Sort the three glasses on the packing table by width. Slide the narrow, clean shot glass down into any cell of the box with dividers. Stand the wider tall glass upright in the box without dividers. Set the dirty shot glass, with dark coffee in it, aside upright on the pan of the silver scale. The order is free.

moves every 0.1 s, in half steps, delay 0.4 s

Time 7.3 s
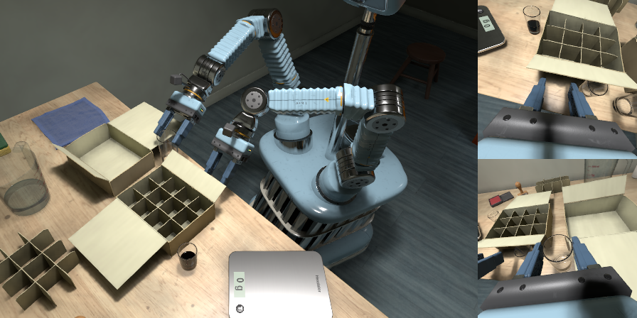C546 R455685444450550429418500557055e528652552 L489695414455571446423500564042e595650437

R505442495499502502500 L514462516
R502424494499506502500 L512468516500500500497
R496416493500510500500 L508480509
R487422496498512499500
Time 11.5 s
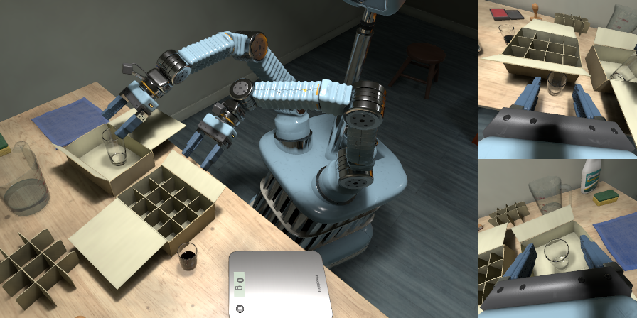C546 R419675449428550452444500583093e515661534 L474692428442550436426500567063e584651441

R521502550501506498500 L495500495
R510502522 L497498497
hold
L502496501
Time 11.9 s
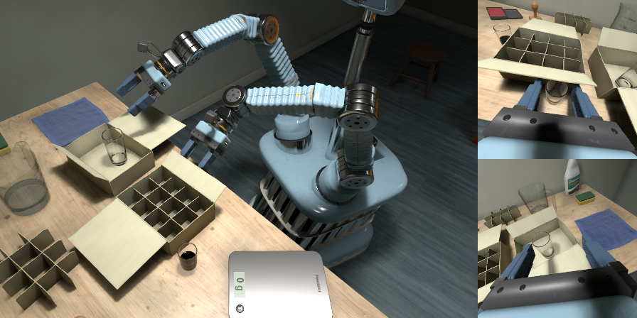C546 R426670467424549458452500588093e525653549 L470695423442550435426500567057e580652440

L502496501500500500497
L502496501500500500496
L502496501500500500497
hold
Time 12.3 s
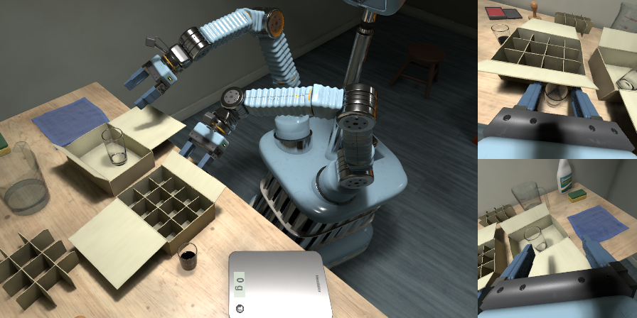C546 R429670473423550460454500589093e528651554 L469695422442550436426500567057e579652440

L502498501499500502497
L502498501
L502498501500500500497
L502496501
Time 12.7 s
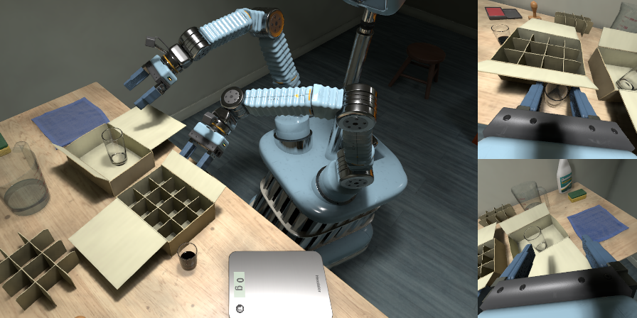C546 R429670473423550460454500589093e528651554 L469695423442550436426500567051e580652440

L502496501500500500497
hold
L503496503
L509490511
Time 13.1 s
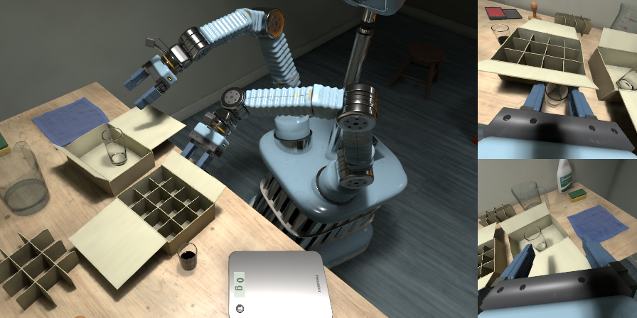C546 R429670473423550460454500589093e528651554 L469695422442550436426500567045e580652440

L519484520
L532474534
L538468542
L537456540
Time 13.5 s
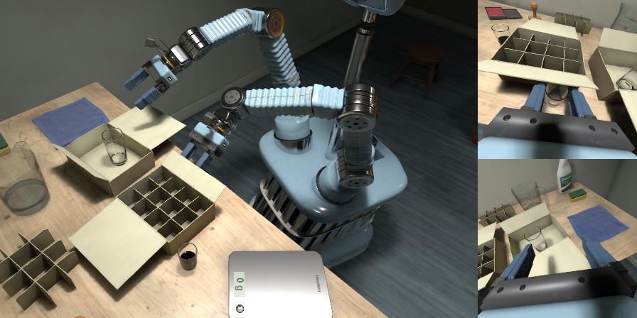C546 R429671473423550460454500589093e528651554 L469695423442550436426500567044e580652440

L529450531
L518454518
L510466509
L503480503
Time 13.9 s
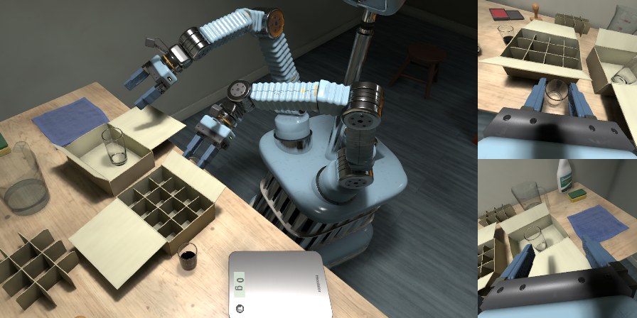C546 R429670473423550460454500589093e528651554 L475690429442549436426500567044e585650442

hold
hold
hold
L501476498
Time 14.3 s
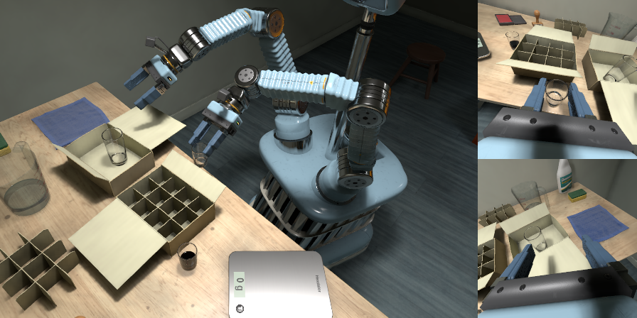C546 R429670473423550460454500589093e528651554 L478683432442550436426500567044e587650442

L500454494
L496432486
L491426474500498500500
L482432455
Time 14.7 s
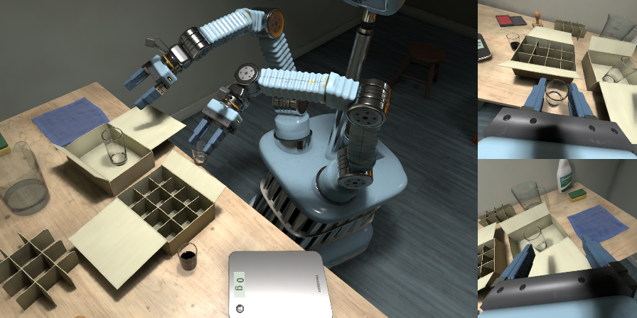C546 R429671473423550460454500589093e528651554 L478682432442550436426500567044e587650442

L472448438
L465470419
L459488409499498502500
L456508400
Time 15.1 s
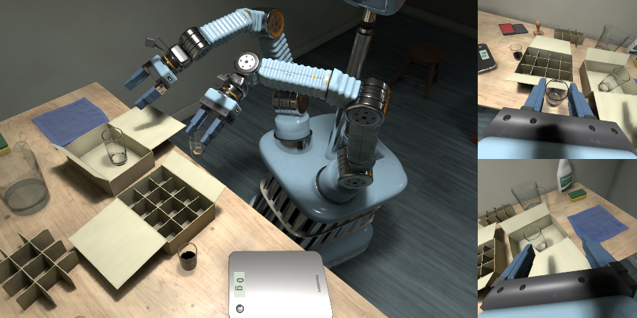C546 R429670473423550460454500589093e528651554 L477670429442550435425500567044e587650442

L453522397
L453530397499498502500
L454534399
L458534407498498499500
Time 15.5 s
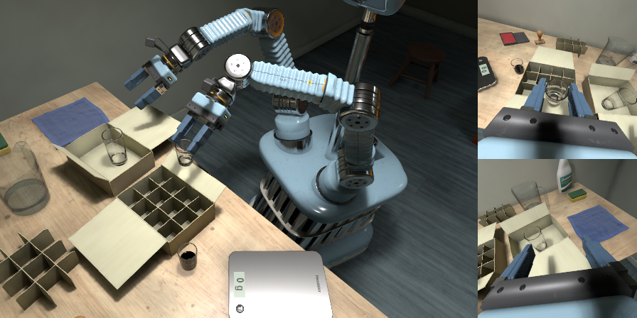C546 R429670473423550460454500589093e528651554 L468666411443550435425500566044e579652439

L462530414
L471522435
L482514460499500502500
L492504483
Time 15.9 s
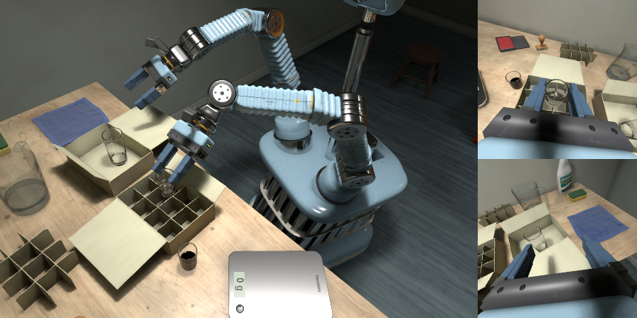C546 R429670473423550460454500589093e528651554 L460672393444550434424500565044e573656436

hold
hold
hold
hold
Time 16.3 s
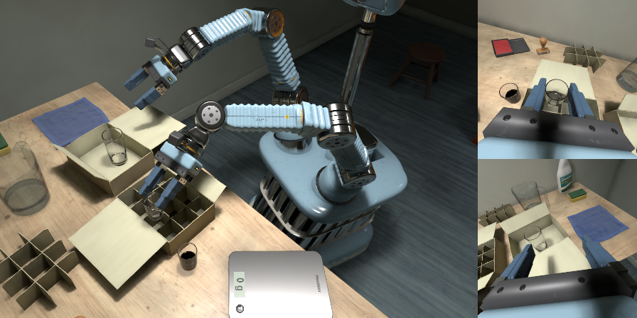C546 R429670473423550460454500589093e528651554 L455677382444550434423500564044e566660432

hold
L503512505
L504530507
L505544505
L503546503
L502544501
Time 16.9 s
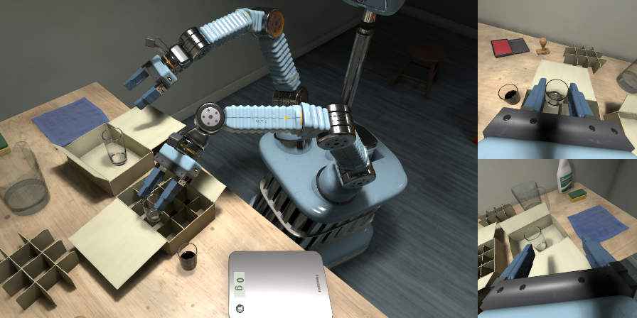C546 R429670473423550460454500589093e528651554 L454677382444550434424500564044e566661432

L501538502
L501528502
L502516501
L502506501
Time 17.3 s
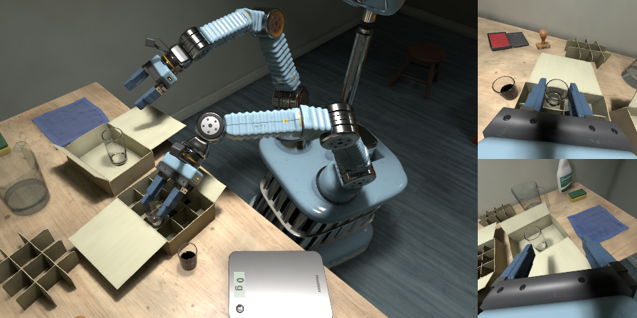C546 R429670473423550460454500589093e528651554 L455687382444550434424500564044e567660432

hold
hold
hold
L502496501500498500512
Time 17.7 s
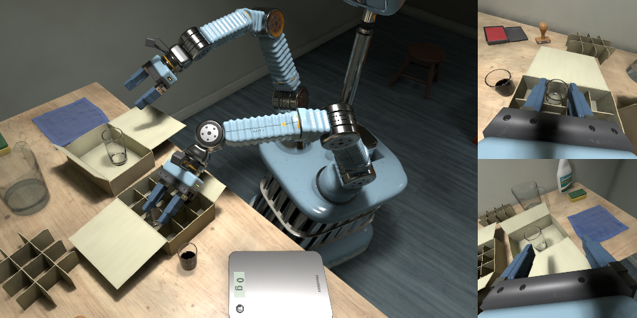C546 R429670473423550460454500589093e528651554 L455691382444550434424500564044e567660431

hold
hold
hold
L502490499
L507476496
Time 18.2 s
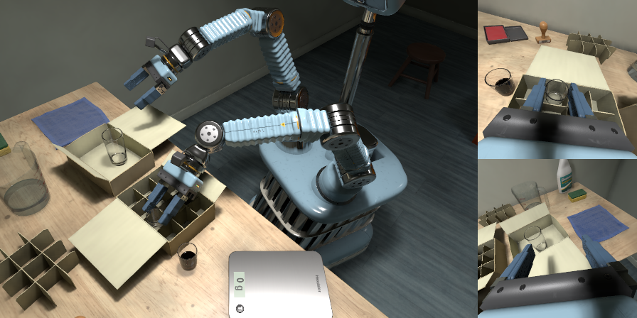C546 R429670473423550460454500589093e528651554 L455691382445550433423500564052e567660431

L522468481502502501500
L542466464505506497500
L559474446509512492500
L570482437513518489500
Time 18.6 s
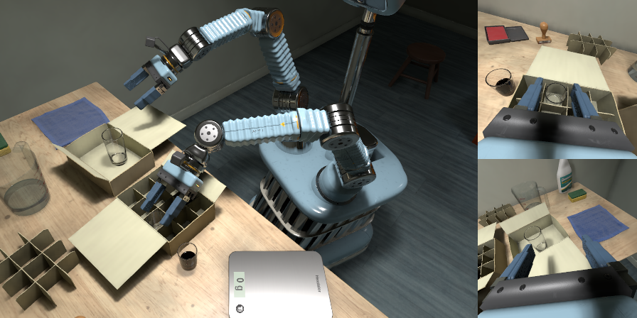C546 R429671473423550460454500589093e528651554 L455690382445550433423500564056e567660431

L572490437514520487500
L568494443512518487500
L554498455509514490500
L538500469506510493500
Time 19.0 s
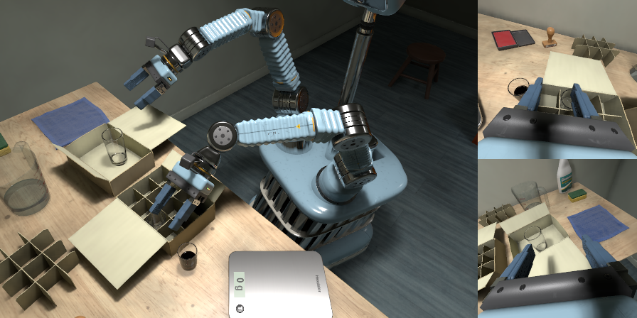C546 R429670473423550460454500589093e528651554 L463686374443554438426500568056e573659429

R501498502 L521498483
hold
hold
hold
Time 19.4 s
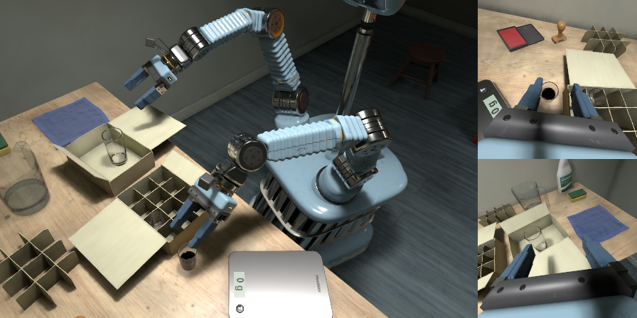C546 R429670473423550460454500589093e528651554 L475685363441563450435499576056e584658423

L497516495501500498500
L495534490
L491546487
L493540490
L495530495
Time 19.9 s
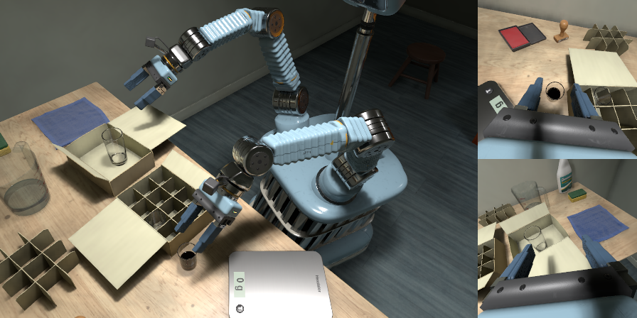C546 R429671473423550460454500589093e528651554 L477685362441564450435500576056e584658423

L497518497
hold
hold
L501496502
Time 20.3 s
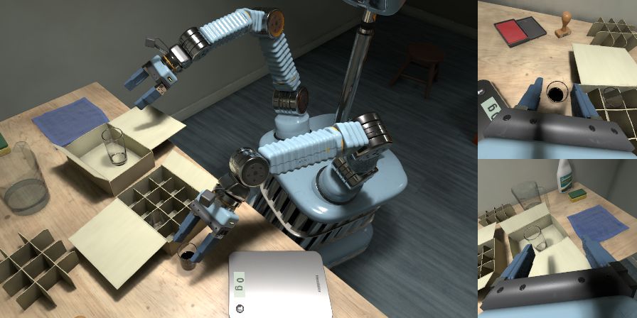C546 R429671473423550460454500589093e528651554 L475693360442565451436500576056e583659421

L501496502500500500497
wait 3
L501496502500500500496
hold
L501496502500500500497
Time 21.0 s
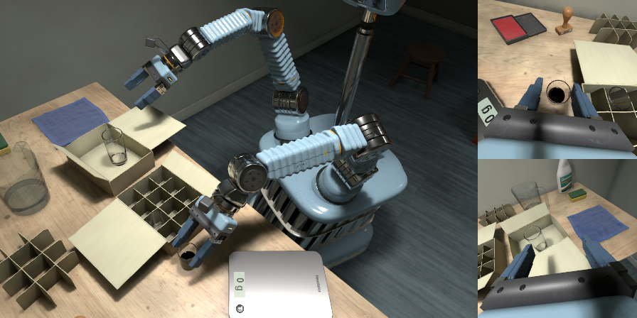C546 R429671473423550460454500589093e528651554 L474696359442565451435500576056e582660421

hold
L502496501500500500497
hold
L501496502500500500497
hold
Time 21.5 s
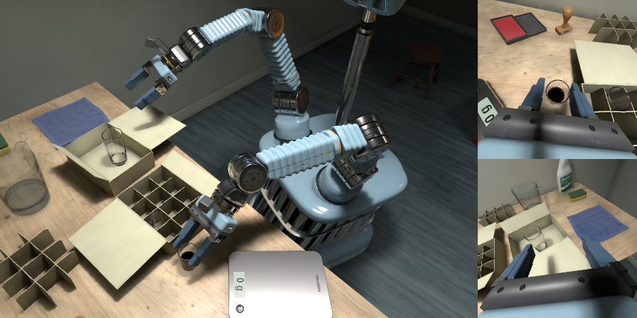C546 R429671473423550460454500589093e528651554 L474696360442565451435500576049e582660421

hold
hold
L504488499
L511472499
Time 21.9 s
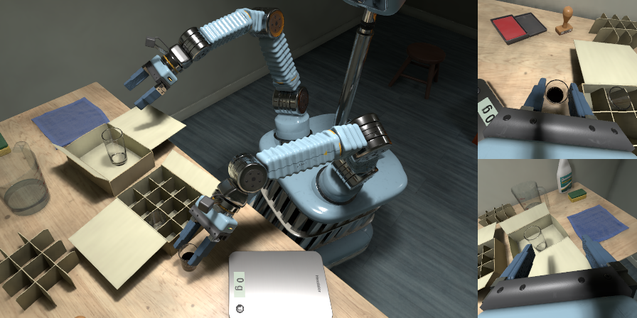C546 R429671473423550460454500589093e528651554 L475696360442565451435500576044e582660421

L518462497
L524464495499498502500
L523476494
L515486498
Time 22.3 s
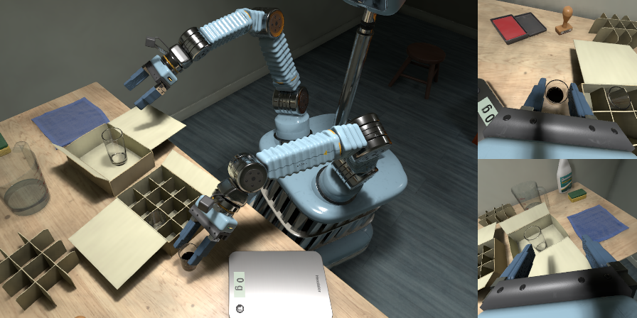C546 R429671473423550460454500589093e528651554 L475695359442565451435500576044e583660421

L506494502
hold
hold
hold
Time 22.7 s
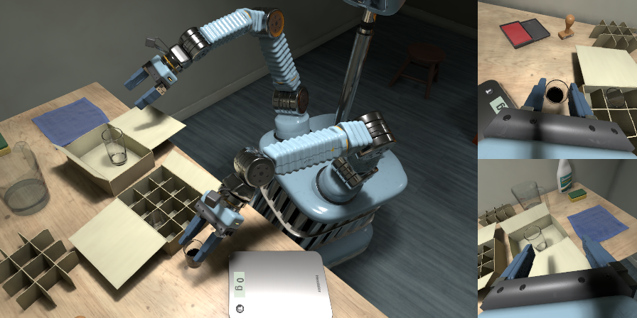C546 R429671473423550460454500589093e528651554 L478690358442564450435499576044e585659422

hold
hold
L499494502
hold
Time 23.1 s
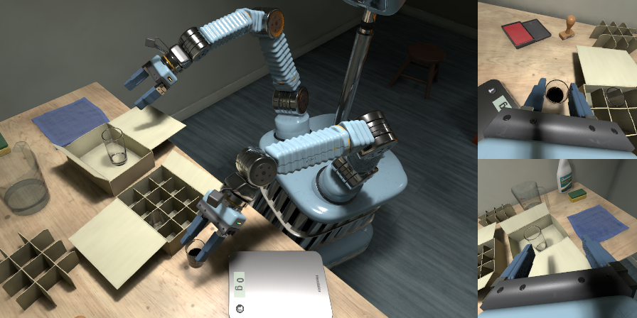C546 R429671473423550460454500589093e528651554 L479690358442564450435499576044e586658422

hold
hold
L517494499498496499500
L535492495498494499500
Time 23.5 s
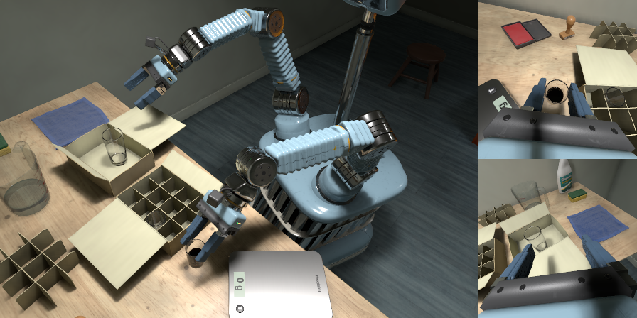C546 R429671473423550460454500589093e528651554 L479690358442564450435499576044e585658422

L558484487498488499500
L576480480500484500500
L595476475500476500500
L605474474500472500500
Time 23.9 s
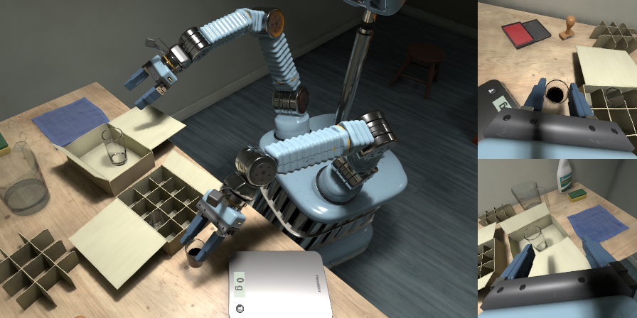C546 R429671473423550460454500589093e528651554 L479690358442564450434500575044e586658422

L612476472500468500500
L615480470501468498500
L615486470501468498500
L610494473500472500500
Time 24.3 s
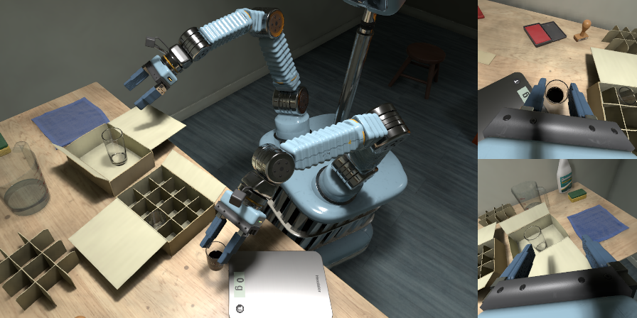C546 R429671473423550460454500589093e528651554 L496686354449564442425500566044e597654427

L596508478500478500500
L576522482500486500500
L545530490
L520530497
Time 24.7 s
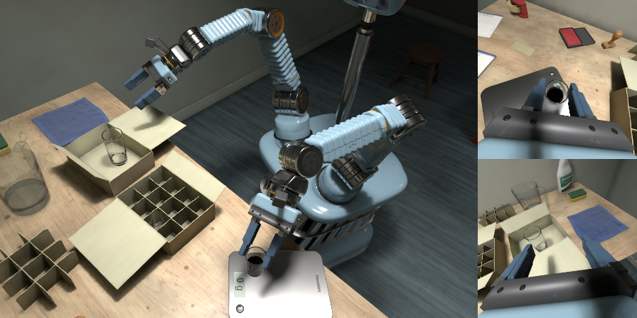C546 R429671473423550460454500589093e528651554 L515683349461564434414500552044e605652431

L506522502
L504514501
hold
hold
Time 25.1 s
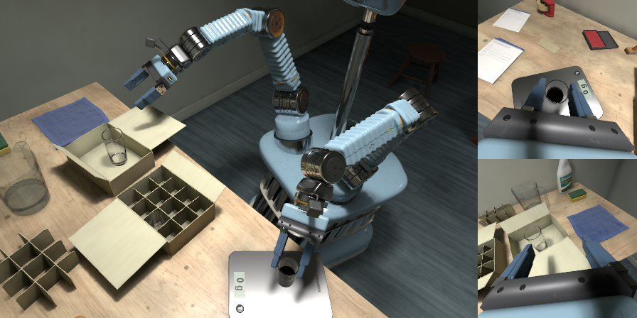C546 R429671473423550460454500589093e528651554 L530688345468564430409500542044e612651435

hold
L499496502500500500519
hold
hold
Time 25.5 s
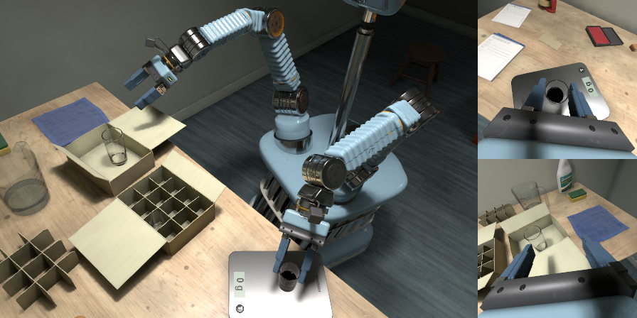C546 R429671473423550460454500589093e528651554 L530691345468564430409500542044e612651435

hold
L503488505
L505472512
L514456531500500500523
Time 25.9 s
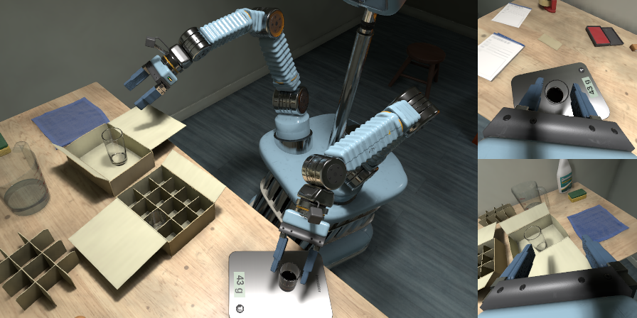C546 R429671473423550460454500589093e528651554 L530691345468564430409500542061e612651435

L527448560
L538450584500500500528
L543458596
L539472582
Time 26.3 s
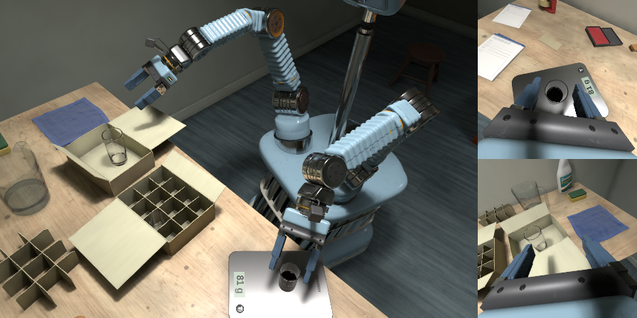C546 R429671473423550460454500589093e528651554 L531690345468564430409500542063e613651436

L527482560
L515490535
hold
hold
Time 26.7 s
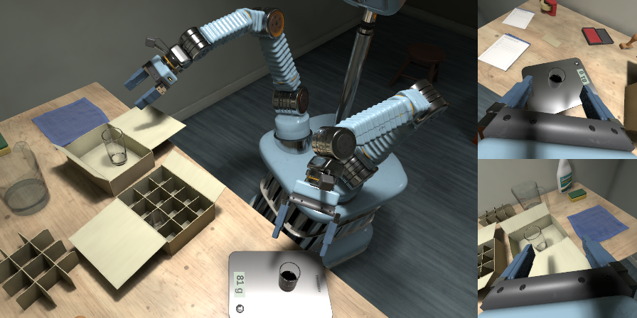C546 R429671473423550460454500589093e528651554 L538680361468564430409500542094e625650447

hold
hold
hold
hold
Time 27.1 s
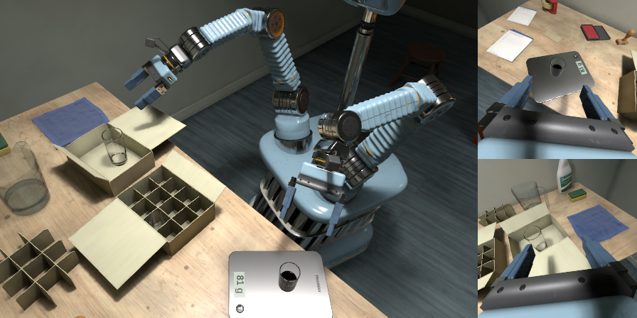C546 R429671473423550460454500589093e528651554 L540679367468564430409500542094e628650449

hold
hold
hold
hold
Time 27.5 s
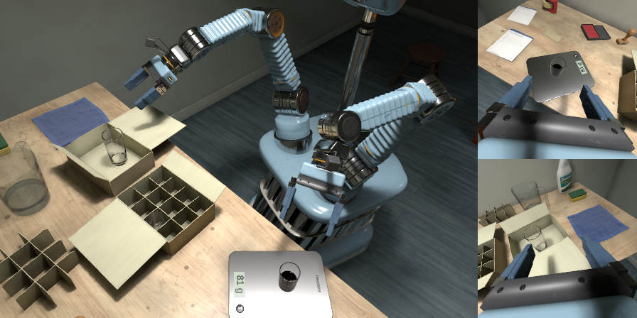C546 R429671473423550460454500589093e528651554 L540679367468564431409500542094e628650449

hold
hold
hold
hold
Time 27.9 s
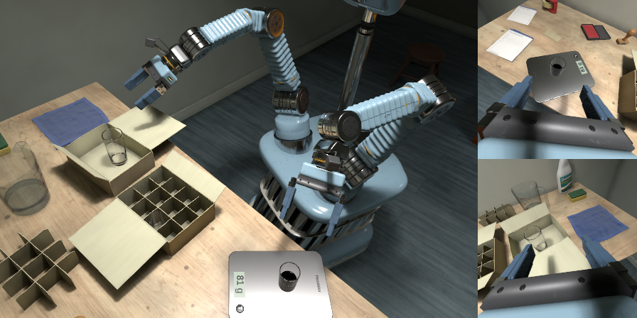C546 R429671473423550460454500589093e528651554 L540679367468564431409500542094e628650449

done
